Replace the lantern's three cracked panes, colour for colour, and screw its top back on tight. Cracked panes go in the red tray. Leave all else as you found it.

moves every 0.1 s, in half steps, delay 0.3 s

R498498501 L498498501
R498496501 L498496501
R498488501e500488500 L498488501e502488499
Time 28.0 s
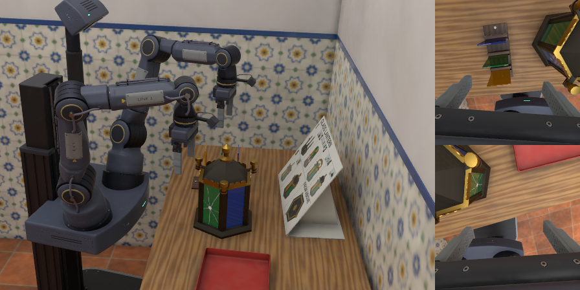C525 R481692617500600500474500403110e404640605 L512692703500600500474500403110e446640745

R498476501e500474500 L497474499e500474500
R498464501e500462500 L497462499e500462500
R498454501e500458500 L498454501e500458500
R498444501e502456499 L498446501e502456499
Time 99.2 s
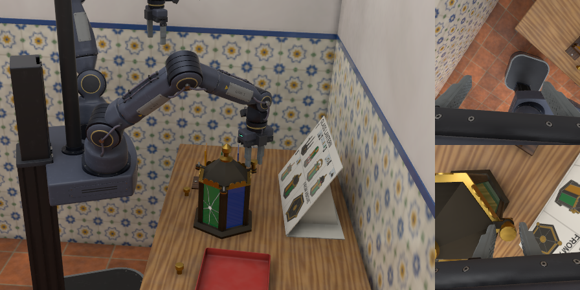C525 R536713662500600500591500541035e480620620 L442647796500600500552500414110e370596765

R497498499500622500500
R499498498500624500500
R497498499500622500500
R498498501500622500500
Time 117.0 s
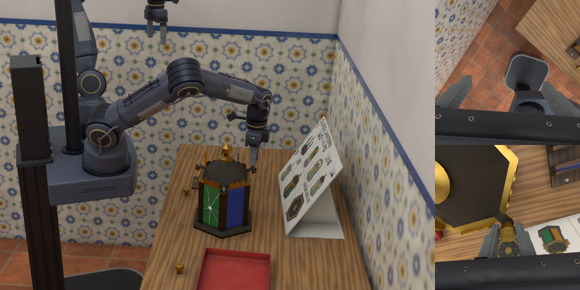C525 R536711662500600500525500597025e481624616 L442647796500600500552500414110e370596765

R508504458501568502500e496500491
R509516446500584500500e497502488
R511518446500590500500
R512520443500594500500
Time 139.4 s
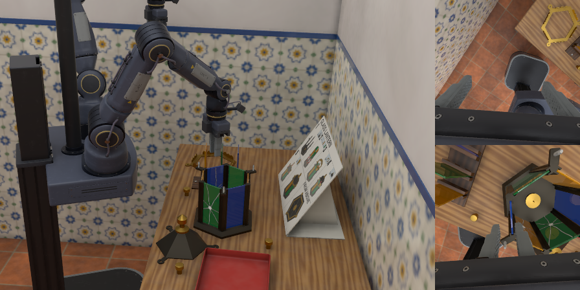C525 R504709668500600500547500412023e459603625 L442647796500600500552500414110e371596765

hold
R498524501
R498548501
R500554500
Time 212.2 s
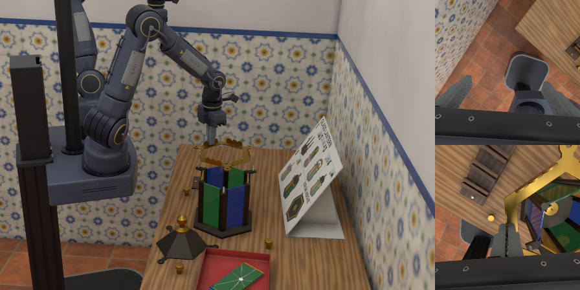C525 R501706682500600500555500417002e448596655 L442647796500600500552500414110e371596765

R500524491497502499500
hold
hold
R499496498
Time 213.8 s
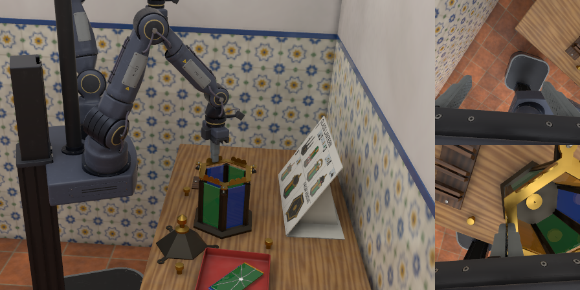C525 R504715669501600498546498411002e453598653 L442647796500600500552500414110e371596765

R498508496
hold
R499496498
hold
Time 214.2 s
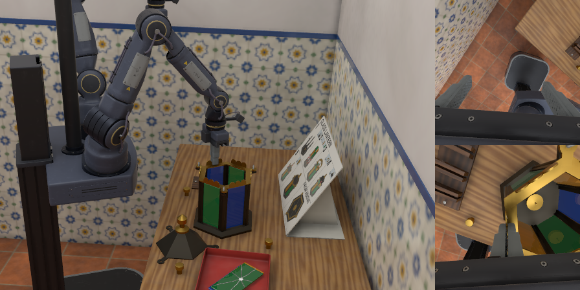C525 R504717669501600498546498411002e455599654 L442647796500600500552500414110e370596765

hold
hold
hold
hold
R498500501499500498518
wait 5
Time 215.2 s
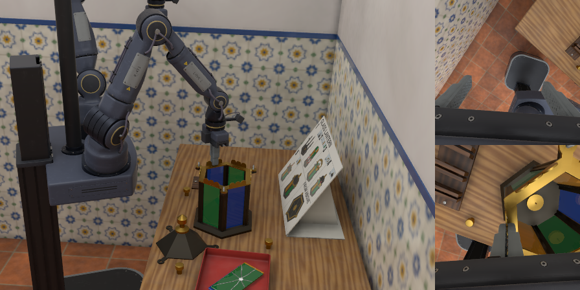C525 R504717669501600498546498411002e455599654 L442647796500600500552500414110e370596765

hold
hold
R499474498
R497448495500500500503
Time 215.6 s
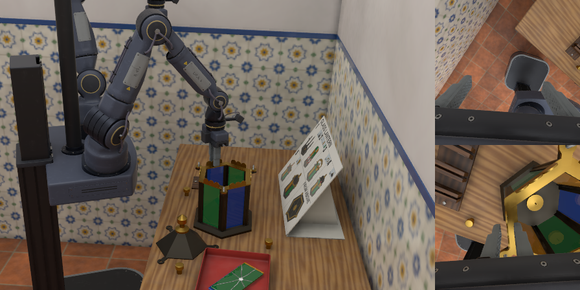C525 R504717669501600498546497411020e455599655 L442647796500600500552500414110e371596765

R492434484500502500500
R484440468500508500511
R473452435500518500500
R461464406503524501508
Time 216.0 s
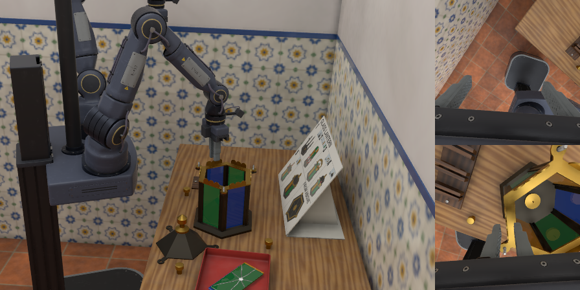C525 R504711668501600498546497411020e452597652 L442647796500600500552500414110e371596765

R454480391503528501500
R450492384500530500508
R450514389500530500500
R452534392501528502507
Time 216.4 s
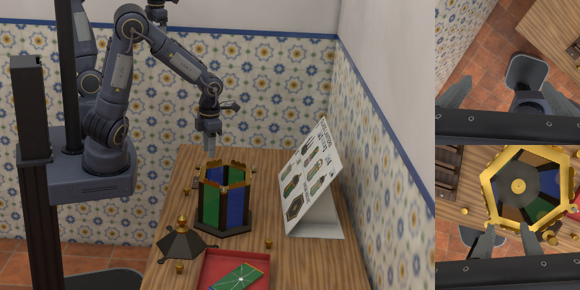C525 R498701654501600499533498406039e441593638 L442647796500600500552500414110e371596765

R454552398501528502500
R460564404498526501506
R461566412498524501500
R468560425500520500500
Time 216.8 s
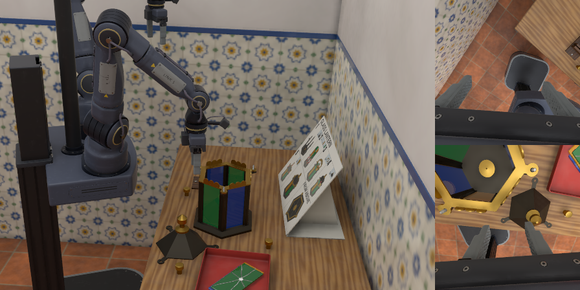C525 R488706631500600500513500401054e431594621 L442647796500600500552500414110e371596765

R478556451499514498500
R491548478
R497530495
hold
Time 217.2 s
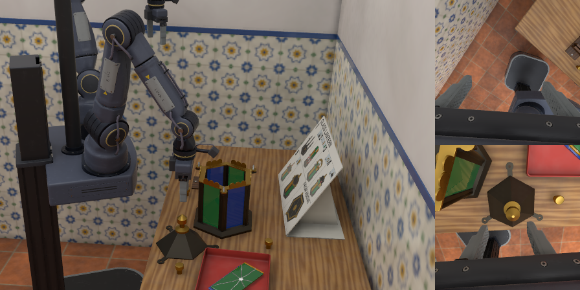C525 R481719614500600500496500400060e438594624 L442647796500600500552500414110e371596765

hold
hold
hold
hold
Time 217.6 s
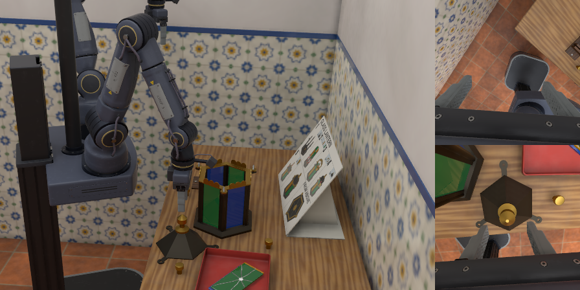C525 R481724612501600499495499400060e447596627 L442647796500600500552500414110e371596765

R498500501
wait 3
R497524499501500502494
R497550499501500502492
R499560498
R499556498
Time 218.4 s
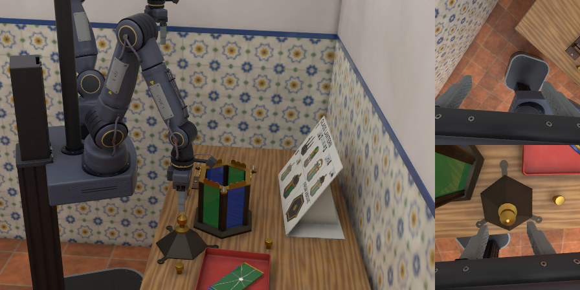C525 R481725613501600499495499400060e447596627 L442647796500600500552500414110e371596765

R497548499
R497542499
R498524501
R498508501
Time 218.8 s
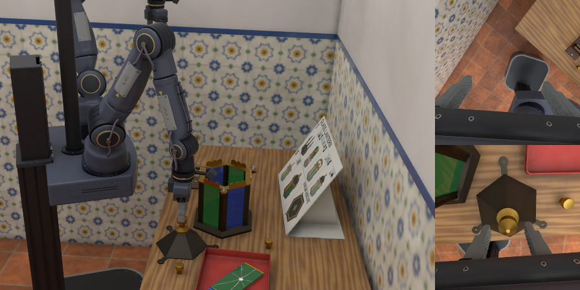C525 R481736612499600499495499400052e460603626 L442647796500600500552500414110e371596765

hold
R497498499502500499470
hold
hold
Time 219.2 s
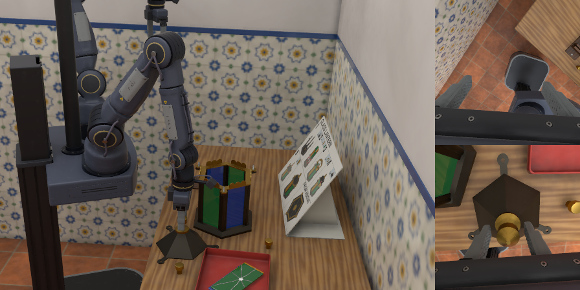C525 R481742613500600500495500400052e466607623 L442647796500600500552500414110e371596765

hold
hold
hold
hold
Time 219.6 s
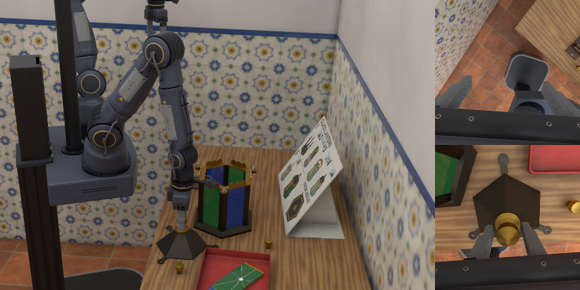C525 R480742612500600500495500400036e465607623 L442647796500600500552500414110e371596765

hold
R498478501
R498454501
R500430500
R500412500
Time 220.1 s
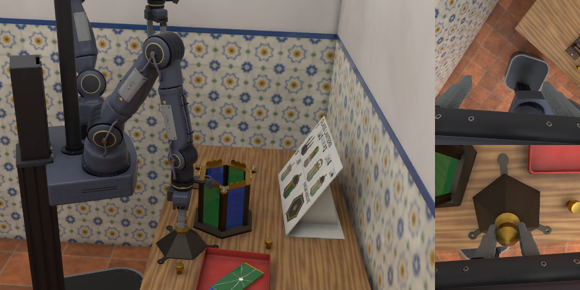C525 R480742612500600500495500400031e465607623 L442647796500600500552500414110e371596765

R499394503e373452491
R497382504e339468439
R497378499e329502397
R503378496e354528393
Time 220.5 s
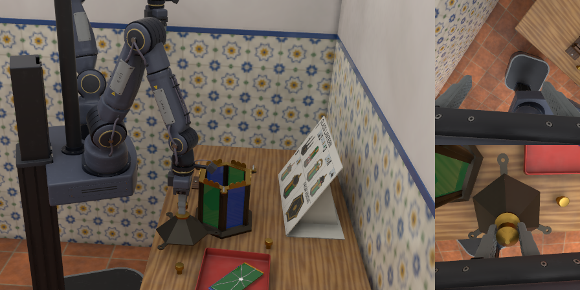C525 R481726613500600500495500400031e452599627 L442647796500600500552500414110e371596765

R512376507499496498500e400536422
R525384528500488500500e451524455
R542396549500480500500
R558412565500474500500
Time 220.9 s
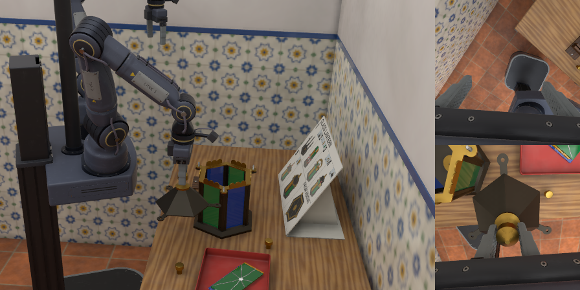C525 R481701613500600500496500400031e419597609 L442646796500600500552500414110e371596765

R571434581500468500500
R573462587500466500500
R576496587501464497500
R575524586501466497500
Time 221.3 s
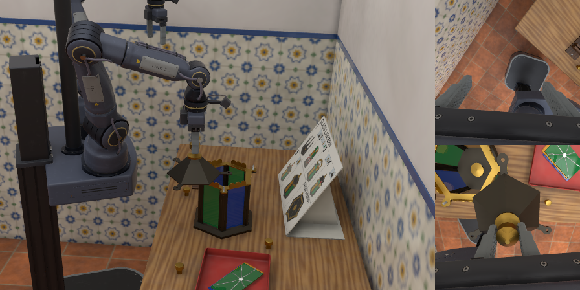C525 R490681624499600500511500401031e417599605 L442646796500600500552500414110e371596765

R570542579500468500500
R560548569500472500500
R539550543501482497500
R514544515501492497500
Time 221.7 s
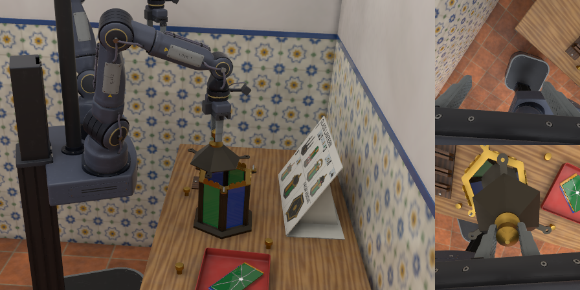C525 R506681642499600500536500407031e434594622 L442647796500600500552500414110e371596765

R500526500
R496508497
hold
hold
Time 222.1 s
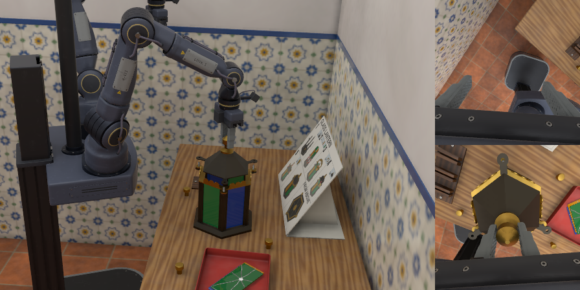C525 R513692650500600500546500411031e446595634 L442647796500600500552500414110e370596765

hold
R499502498
R498506501
R498510501501502502500
R497510499
R499508498500500500500
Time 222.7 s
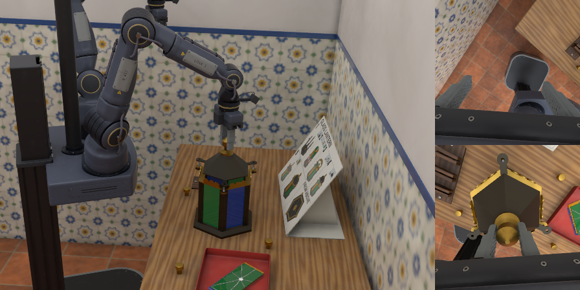C525 R513692650500600500546500411031e447595635 L442647796500600500552500414110e371596765

R497508499
R497508499
R497510499
R497510499
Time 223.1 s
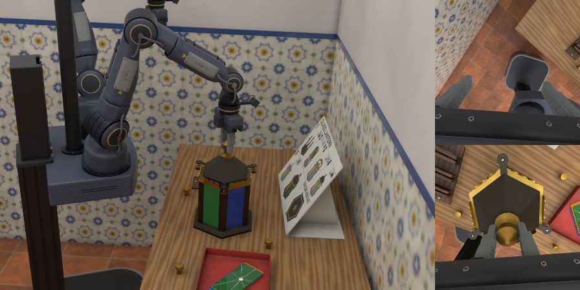C525 R513695650499600500546501411031e448596636 L442647796500600500552500414110e371596765

R497508499
hold
R497496499
hold
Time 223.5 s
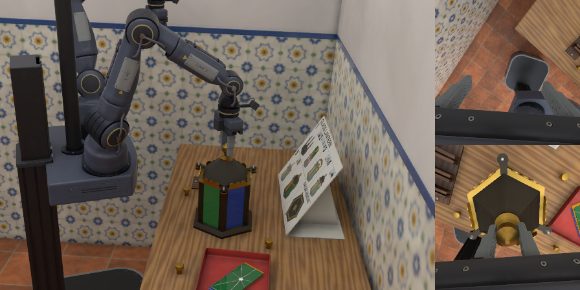C525 R513698650499600500546501411031e449596636 L442647796500600500552500414110e371596765

hold
hold
hold
hold
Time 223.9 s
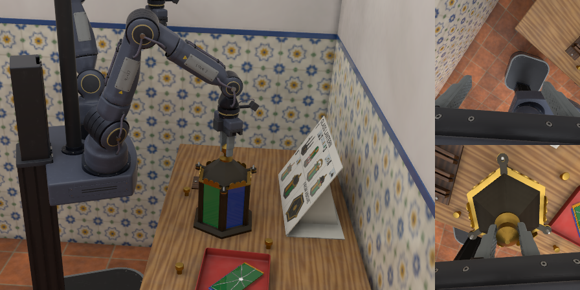C525 R513698650499600500546501411031e449596636 L442647796500600500552500414110e371596765

R500500500500500500521
hold
hold
R497498499
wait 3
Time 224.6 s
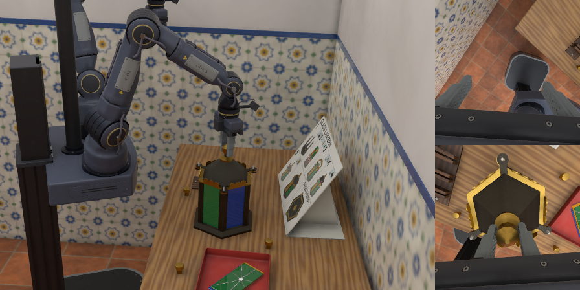C525 R513698650499600500546500411038e450596637 L442647796500600500552500414110e371596765

hold
R497472499
R499444498
R506426490500504500500
R518434478500508500497
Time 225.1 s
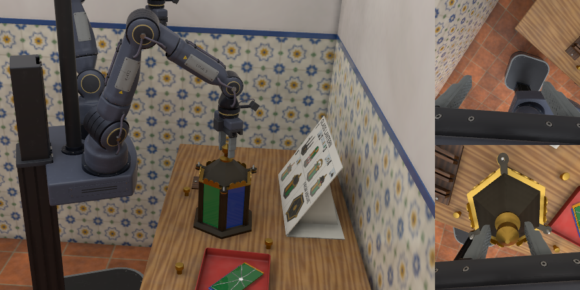C525 R513698650499600500546501411052e450596636 L442647796500600500552500414110e371596765

R543478452500516500500
R565530428500522500500
R574562419499526498500
R570574421499526498500
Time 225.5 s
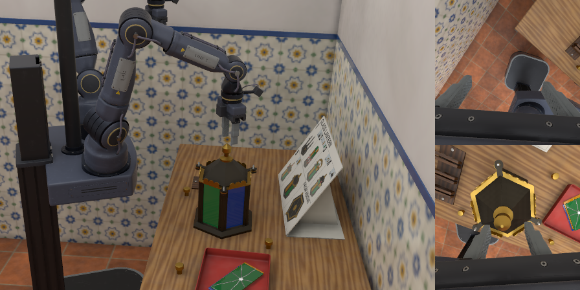C525 R516684647499600501542501409052e445595633 L442647796500600500552500414110e371596765

R560586431499522498500
R554598438499520498500
R549604445499518498500
R546610449499518498497
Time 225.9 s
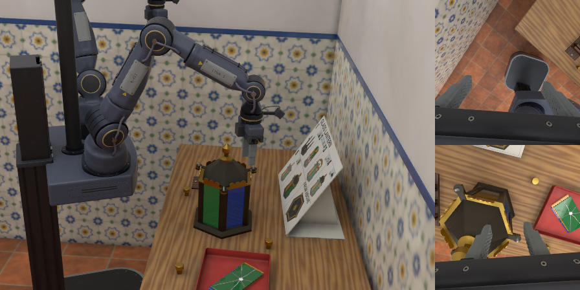C525 R531697632499600500525501403049e460601637 L442647796500600500552500414110e371596765

R544612449501518497500
R543610452500516496500
R534610461498512496500
R524606472499510498500e554582492
